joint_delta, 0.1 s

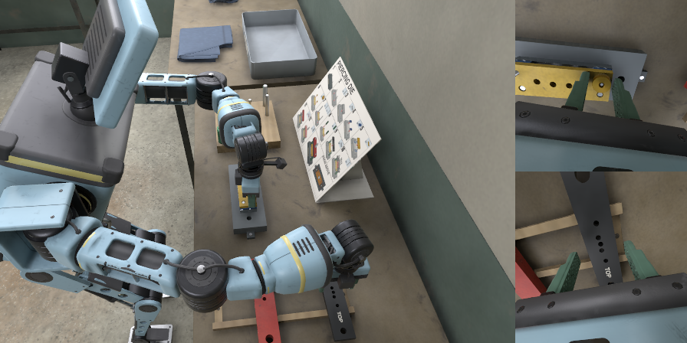R joints 116 30 -86 45 87 -90 -74, 677 -338 888, 0 0 -100, 100 0 0, 66. L joints 113 4 -84 82 84 -95 71, 495 -48 899, 0 0 -100, -13 -99 0, 35. Torso joints 382. Base. Camera 446 -709 1757, 7 66 -75, 99 -11 -1

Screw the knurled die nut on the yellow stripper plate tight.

R499500500500500501500500 L494499506500494495789500
